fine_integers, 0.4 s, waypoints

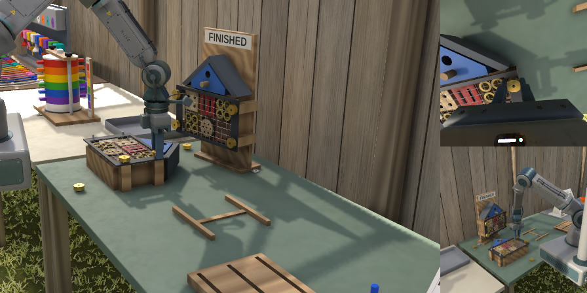R 523 137 97, 1 0 -100, 2 -100 0, 27. Base. Camera 120 -1332 597, 36 88 -30, 93 -37 3
52287,13684,9705,-31383,-240,-192,2688,0,0,0

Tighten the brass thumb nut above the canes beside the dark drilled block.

52242,13779,9789,-28015,14170,-319,1703,-2,0,3
